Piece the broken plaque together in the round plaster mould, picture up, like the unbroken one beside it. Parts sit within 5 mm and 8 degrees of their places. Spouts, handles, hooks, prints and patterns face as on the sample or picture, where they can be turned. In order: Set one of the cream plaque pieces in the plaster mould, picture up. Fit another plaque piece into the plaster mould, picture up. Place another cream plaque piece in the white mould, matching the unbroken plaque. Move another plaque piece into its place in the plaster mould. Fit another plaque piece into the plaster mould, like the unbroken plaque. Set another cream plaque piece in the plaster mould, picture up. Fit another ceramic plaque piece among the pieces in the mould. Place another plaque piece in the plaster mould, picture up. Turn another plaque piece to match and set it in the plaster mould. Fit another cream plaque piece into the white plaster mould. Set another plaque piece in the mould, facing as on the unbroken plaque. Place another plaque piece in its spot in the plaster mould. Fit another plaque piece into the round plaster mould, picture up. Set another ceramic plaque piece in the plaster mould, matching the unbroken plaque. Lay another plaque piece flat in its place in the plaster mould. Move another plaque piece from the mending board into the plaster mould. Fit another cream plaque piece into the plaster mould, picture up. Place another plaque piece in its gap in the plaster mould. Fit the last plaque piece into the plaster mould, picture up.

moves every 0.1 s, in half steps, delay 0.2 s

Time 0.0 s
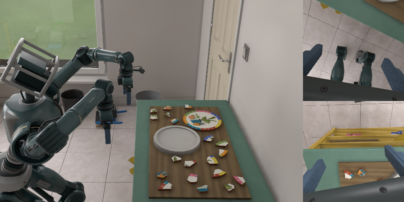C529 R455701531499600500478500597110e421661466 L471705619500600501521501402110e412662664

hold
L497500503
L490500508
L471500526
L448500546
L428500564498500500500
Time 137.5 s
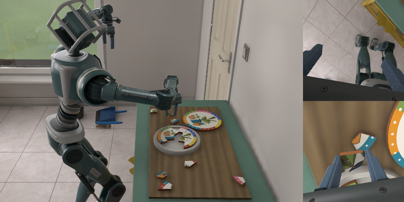C529 R531751659500600500600500504042e517688587 L436672735500600500549500413110e369646756

R512500425500590500500
R512500425500590500500
R513500427501588502500
R513500427501590502500
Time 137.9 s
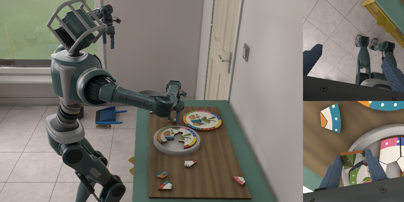C529 R534752643500600500580500440042e516689572 L436672735500600500549500413110e369646756

R511500428500590500500
R511500428500588500500e479486441
R511502428500588500500
R512502434500580500500
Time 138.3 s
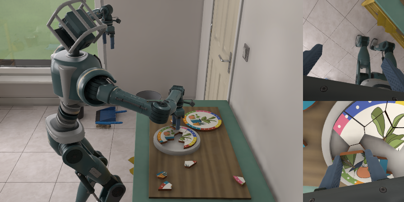C529 R537752626500600500523500403042e512688558 L436672735500600500549500413110e369646756

R510506442500570500500
R507510462498548501500
R503512480498524501500
R501508493500508500500
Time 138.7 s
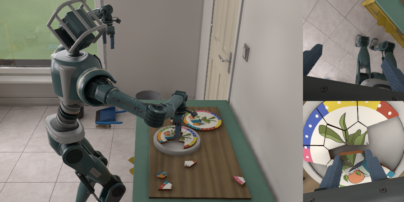C529 R539752613500600500467500406042e507686547 L436672735500600500549500413110e369646756

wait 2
R500500500500500500500
R499500498
R498502496
R498504496
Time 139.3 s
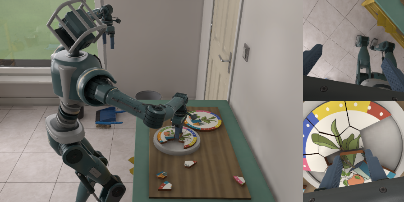C529 R539754611500600500461500408042e506687545 L436672735500600500549500413110e369646756

R498506496
R499510498
R500512500
R500510500
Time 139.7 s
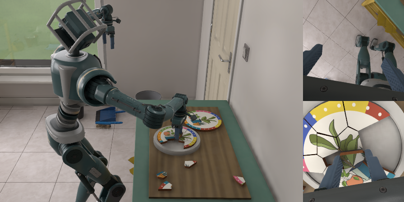C529 R539755611500600500461500408042e505687545 L436672735500600500549500413110e369646756

R500510500
R500510500
R500510500
hold
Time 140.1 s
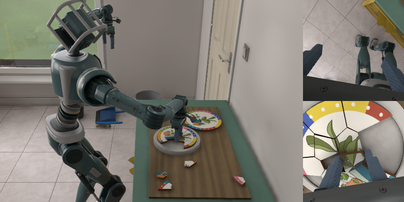C529 R539757610500600500461500408042e505688545 L436672735500600500549500413110e369646756

R500502500
hold
hold
R500500500500500500510
R500500500500500500505
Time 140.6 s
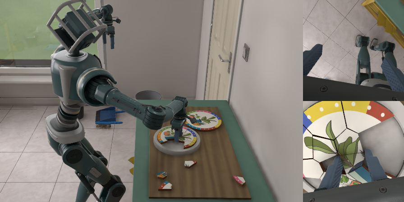C529 R539759610500600500461500408042e505688545 L436672735500600500549500413110e369646756

hold
hold
R500494500
R500484500
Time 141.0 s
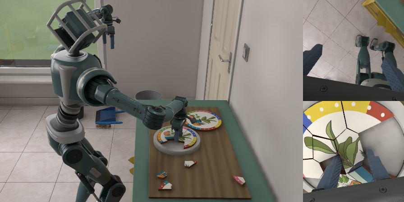C529 R539759610500600500461500408047e505688545 L436672735500600500549500413110e369646756

R500474496500500500522
R497468486500498500500
R492474461500494500500
R485490426500488500500
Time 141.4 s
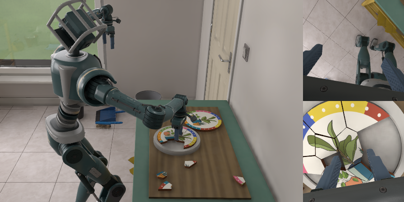C529 R539754610500600500461500408054e505687544 L436672735500600500549500413110e369646756

R477500399500484500500
R472500381500482500500
R473500374500480500500
R472500372498480501500
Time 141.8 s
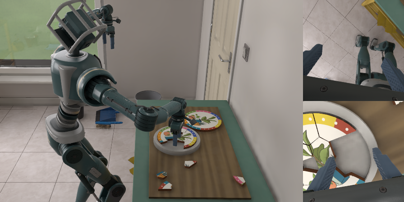C529 R535752592500600500470500405069e497682533 L436672735500600500549500413110e369646756

R471500370499480503500
R472500372501480502500
R473500371500480500500e419462464
R473500371498480501500e423470471
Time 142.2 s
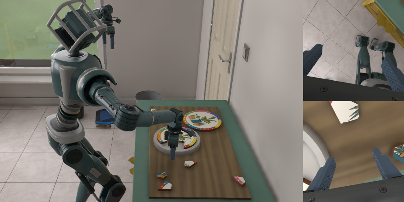C529 R529752564500600500485500401069e479672518 L436672735500600500549500413110e369646756

R475502377498482501500e435472481
R477508390500484500500
R479512416500486500500
R489512449498490501500
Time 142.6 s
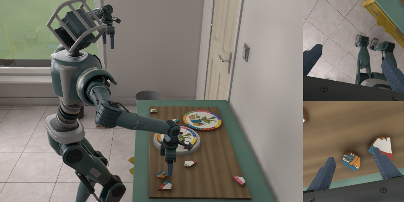C529 R523753536500600500499500400069e462665511 L436672735500600500549500413110e369646756

R495512478498496501500
R499506494
hold
R500500500
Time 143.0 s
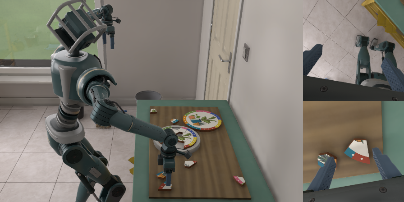C529 R521755526500600500505500400069e458662511 L436672735500600500549500413110e369646756

hold
R499508498500500500495
R498522496500502500500
R497530495500502500492
R498532496
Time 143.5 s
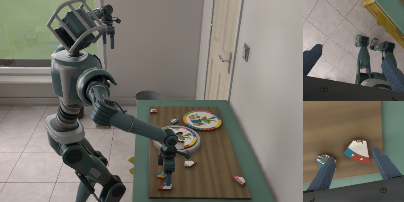C529 R521756526500600500505500400069e458662511 L436672735500600500549500413110e369646756

R497526499500500500497
R499518498
R500510500
hold
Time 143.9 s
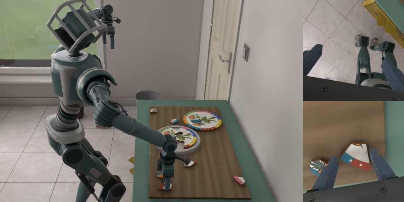C529 R520762525500600500504500400058e461664511 L436672735500600500549500413110e369646756

hold
R500498500500500500487
hold
hold
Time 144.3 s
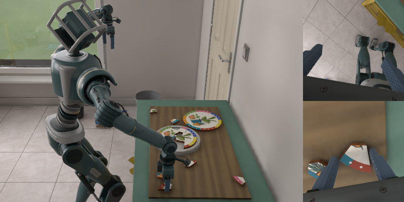C529 R520763525500600500503500400058e461664511 L436672735500600500549500413110e369646756

hold
R500500500500500500492
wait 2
R500488500
R500474500
R500454504500496500500
